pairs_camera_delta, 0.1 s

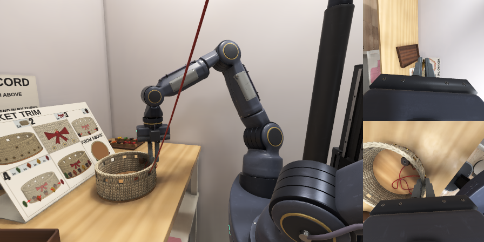R -99 135 649, -1 98 20, 95 -5 30, 10. L 68 -193 92, -87 47 -12, -48 -88 3, 7. Base. Camera 347, 1 -98 -20

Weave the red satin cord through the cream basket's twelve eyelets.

R: position x=-1 y=-1 z=+3 rotation rx=+0.1 ry=-2.0 rz=-0.4 grip=-10 | L: position x=-6 y=+5 z=+5 rotation rx=+0.1 ry=-0.3 rz=-0.8 grip=-7 | base forward=+0 left=+0 turn_left=+0.0
